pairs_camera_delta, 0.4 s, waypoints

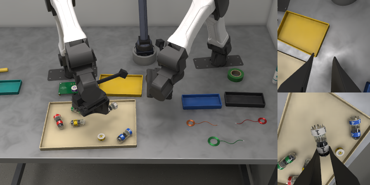R -115 58 1197, 10 75 65, 65 45 -62, 21. L 49 -53 1288, -34 28 90, 94 10 33, 39. Camera 955, -2 -71 -70

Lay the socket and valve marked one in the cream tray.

R: position x=+20 y=+53 z=+17 rotation rx=+3.7 ry=+8.1 rz=+1.4 grip=-10 | L: position x=+28 y=+1 z=+12 rotation rx=-17.6 ry=+21.5 rz=+24.9 grip=-1
